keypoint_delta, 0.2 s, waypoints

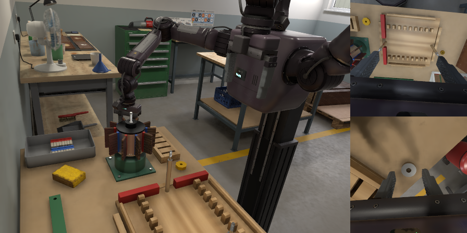R -165 569 1041, 0 100 0, -96 0 28, 50. L 182 184 601, 0 100 0, 46 0 -89, 110. Base. Camera 609, 4 43 90, 100 -9 0

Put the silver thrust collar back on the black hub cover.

R500500500 L500501500500499500500499500 B500500500
